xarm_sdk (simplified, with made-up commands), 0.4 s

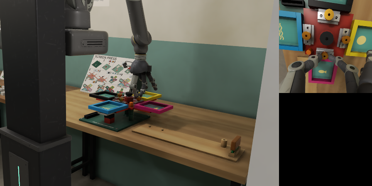R 540 48 942, 0 0 -100, 100 7 0, 19, tips 0 -22 175, 30 124 158, 0 20 177, -30 124 158. Base. Camera -595 -774 1267, 79 57 -22, 59 -80 5
arm.set_servo_cartesian([539.8, 47.9, 942.3, 179.8, 0.2, 93.9])
arm.set_gripper_position(105)
arm.move_thumb(0.0, -22.4, 175.1)
arm.move_index(30.3, 123.6, 157.9)
arm.move_middle(0.0, 19.7, 177.2)
arm.move_ring(-30.3, 123.6, 157.7)
base.move(0.0, 0.0, 0.0)

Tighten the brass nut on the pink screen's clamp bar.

arm.set_servo_cartesian([538.8, 50.0, 942.7, 180.1, 0.0, 144.8])
arm.set_gripper_position(133)
arm.move_thumb(0.0, -24.9, 175.8)
arm.move_index(30.3, 123.8, 157.6)
arm.move_middle(0.0, 22.2, 178.5)
arm.move_ring(-30.3, 123.7, 157.3)
